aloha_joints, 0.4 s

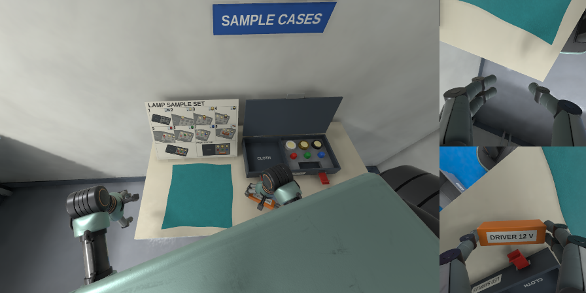R joints -30 8 124 7 -93 -38, 254 -262 76, 0 -1 -100, 74 67 0, 105, tips 0 -63 146, 12 59 147, -12 59 147. L joints -12 3 119 3 -99 2, 381 248 125, 15 0 -99, -99 0 -15, 53, tips 0 36 146, 12 -35 146, -12 -35 146. Torso joints 860. Base. Head -20 57. Camera 117 -24 808, 51 -19 -84, -34 -94 0
[-0.202, 0.053, 2.084, 0.049, -1.727, 0.027, 0.42, 0.000, 0.036, 0.146, 0.012, -0.035, 0.146, -0.012, -0.035, 0.146, -0.526, 0.139, 2.166, 0.115, -1.632, -0.659, 0.83, 0.000, -0.063, 0.146, 0.012, 0.059, 0.147, -0.012, 0.059, 0.147, 0.860, 0.000, 0.000, 0.000, -0.350, 0.998]

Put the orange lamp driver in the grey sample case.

[-0.202, 0.056, 2.084, 0.051, -1.726, 0.028, 0.43, 0.000, 0.036, 0.146, 0.012, -0.035, 0.147, -0.012, -0.035, 0.147, -0.522, 0.615, 2.180, 0.524, -1.564, -0.527, 0.71, 0.000, -0.047, 0.148, 0.012, 0.045, 0.148, -0.012, 0.045, 0.148, 0.860, 0.000, 0.000, 0.000, -0.350, 0.999]
